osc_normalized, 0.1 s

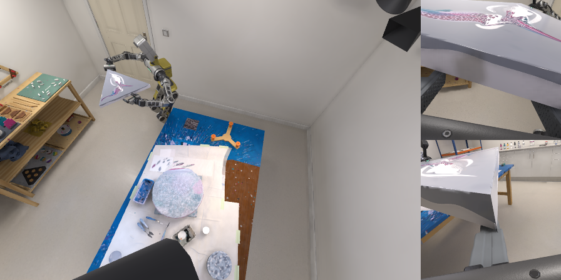R 503 -132 1119, 38 91 -15, 92 -37 8, 0. L 469 280 1117, 27 -93 -24, -96 -26 -6, 110. Base. Camera 717 1814 2489, -38 -41 -83, -81 59 7

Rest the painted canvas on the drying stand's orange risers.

[0.000, 0.000, 0.000, 0.000, 0.000, 0.000, 0.99, 0.000, 0.000, 0.000, 0.000, 0.000, 0.000, -1.00, -0.007, 0.000, -0.011]
